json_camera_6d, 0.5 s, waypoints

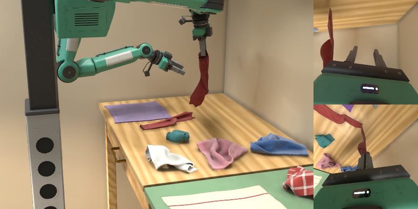R 208 -229 2040, 14 92 38, 38 -40 83, 3. L 119 -168 2209, 87 39 32, -9 -50 86, 51. Base. Camera 846, 0 -95 -30
{"right": {"position": [0.208, -0.229, 2.040], "rotation": [-0.914, -0.031, 0.405, 0.383, -0.399, 0.833], "gripper": 0.003}, "left": {"position": [0.119, -0.168, 2.209], "rotation": [-0.492, 0.774, 0.398, -0.091, -0.501, 0.861], "gripper": 0.051}, "base": [0.000, 0.000, 0.000]}

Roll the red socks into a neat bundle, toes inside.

{"right": {"position": [0.206, -0.225, 2.039], "rotation": [-0.744, -0.172, 0.645, 0.656, -0.370, 0.658], "gripper": 0.004}, "left": {"position": [0.118, -0.168, 2.209], "rotation": [-0.493, 0.774, 0.398, -0.091, -0.501, 0.861], "gripper": 0.051}, "base": [0.000, 0.000, 0.000]}
